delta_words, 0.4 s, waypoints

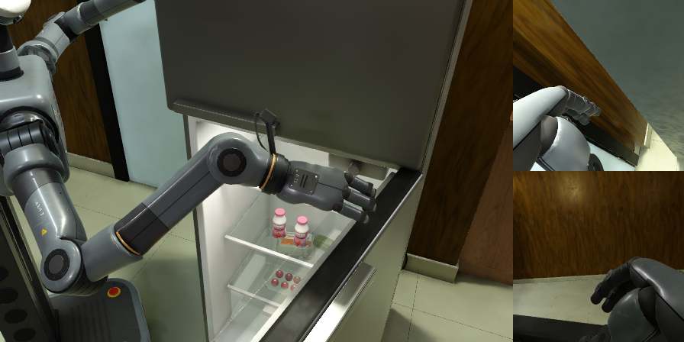R 162 477 603, 62 68 39, 71 -28 -64, 41, tips 17 18 124, 26 75 125, 6 76 125, -15 76 121. L -228 505 1488, 0 100 0, -92 0 -38, 96, tips 17 13 122, 29 -106 123, 6 -107 125, -18 -107 121. Camera 1600, 0 58 82, 100 0 0

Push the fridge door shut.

R right 31 up 1 near 160 tipnear 19 ccw 1 tipleft 12 open 1t500499500i500500500m500500500r500500500 L right 0
